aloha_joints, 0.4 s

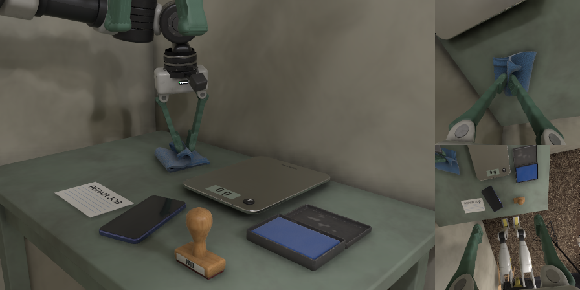R joints 156 -2 -128 101 -45 30 -167, 512 -25 283, 0 0 -100, 0 -100 0, 124. L joints 83 0 -11 32 -29 -80 -84, 772 229 32, 10 7 -99, -86 50 -5, 4. Torso joints 449. Camera 206 -439 292, 67 68 -29, 71 -70 0
[1.447, -0.005, -0.197, 0.562, -0.506, -1.401, -1.468, 0.03, 2.723, -0.040, -2.232, 1.767, -0.780, 0.530, -2.915, 1.00, 0.449]

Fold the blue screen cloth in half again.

[1.428, -0.003, -0.185, 0.603, -0.521, -1.429, -1.447, 0.15, 2.723, -0.040, -2.231, 1.767, -0.780, 0.529, -2.914, 1.00, 0.449]
